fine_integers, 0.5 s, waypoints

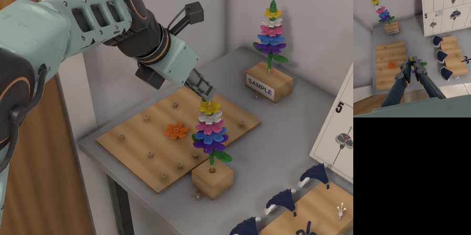R 578 -72 263, 55 -18 -81, -30 -95 1, 9. Base. Camera -152 -437 919, 65 38 -66, 46 -89 -6
57787,-7200,26308,28663,-4346,9128,900,0,0,0

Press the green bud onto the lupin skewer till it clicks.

58919,-7390,26205,28664,-4340,9149,0,4,2,0
